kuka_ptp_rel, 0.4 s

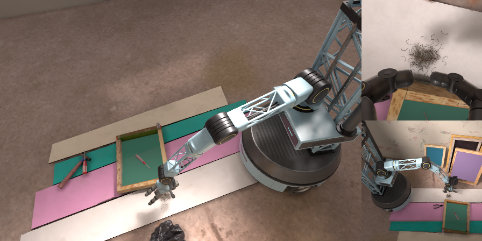R joints -19 85 -13 64 23 29 -19, 845 166 129, 11 0 -99, 95 30 10, 22, tips 0 -24 158, 30 125 157, 0 22 161, -30 124 157. Torso joints 96. Camera 702 737 1701, -1 -57 -82, -99 15 -9

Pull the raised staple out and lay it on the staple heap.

END
